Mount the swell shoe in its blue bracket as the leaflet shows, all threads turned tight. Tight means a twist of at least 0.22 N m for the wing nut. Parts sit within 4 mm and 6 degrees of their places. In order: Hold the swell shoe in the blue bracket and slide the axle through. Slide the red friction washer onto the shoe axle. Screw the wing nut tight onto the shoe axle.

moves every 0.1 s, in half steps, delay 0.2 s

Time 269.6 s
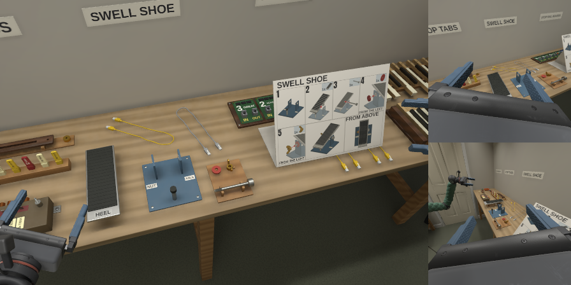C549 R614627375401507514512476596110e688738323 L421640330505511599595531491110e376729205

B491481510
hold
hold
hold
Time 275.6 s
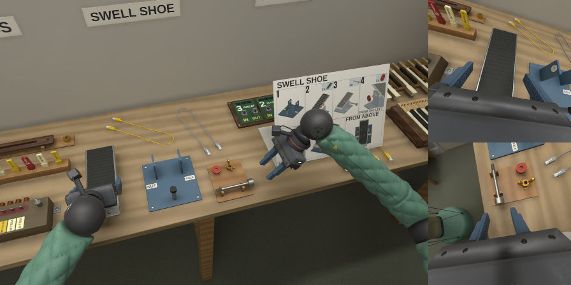C549 R543698391445582484473500596046e669718349 L417695375479561576596500527110e382692220

Re522452507
hold
hold
hold
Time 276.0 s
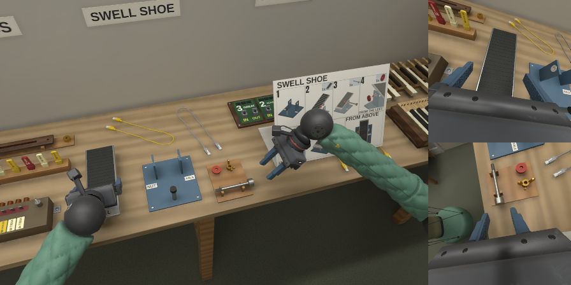C549 R543698391445582485473500596046e676708350 L417694375479561576596500527110e382691220

hold
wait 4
R499504498 L499504507
R494512497 L496512518
R484526495 L493526535
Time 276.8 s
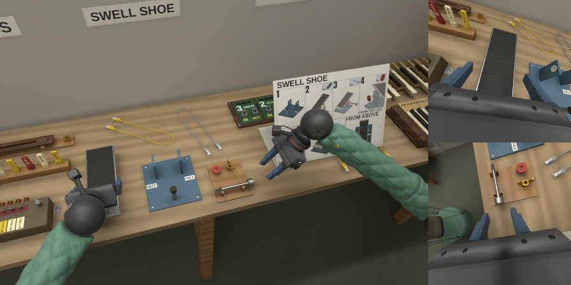C549 R543698391445582485473500596046e676707350 L417694375479561576596500527110e382692220

R476536492 L491536548
R473546491 L491538552
R472546490 L493530542e514516540
R478538491 L496516527
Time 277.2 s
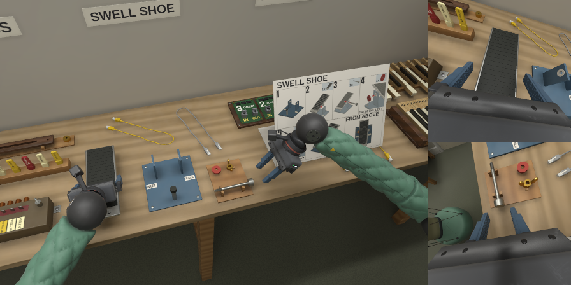C549 R540704390445582485473500596046e675710350 L415700381479562576596500527110e383694224

R483526493 L498506513
R491514496
R495508496
R499502498
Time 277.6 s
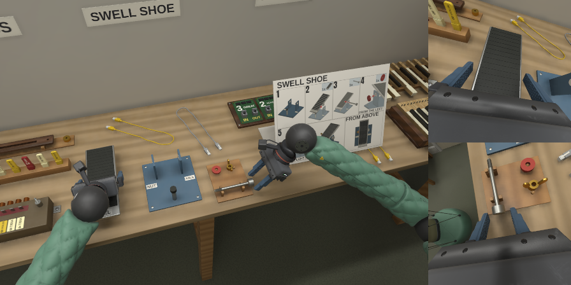C549 R534712389445582484473500596046e672714350 L414705388479562576596500527110e385696229

hold
R502496499502500499460 L504496498500502500460
R502496499502500499460 L502496499500502500460
R502496499500500500460 L502496499500500500460
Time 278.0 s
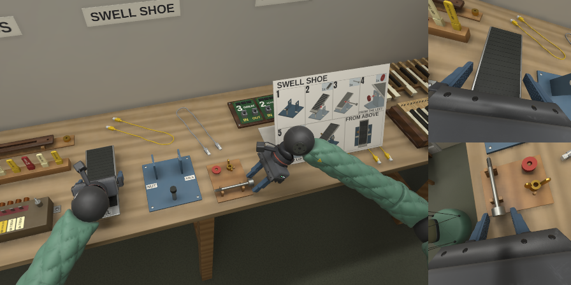C549 R533713388445582485473500596046e671715350 L414705388479561576596500527110e385696229

R504498498498500501462 L502496499500500500460
L504496498500500500490
L504496498500500500490
L504496498500500500490
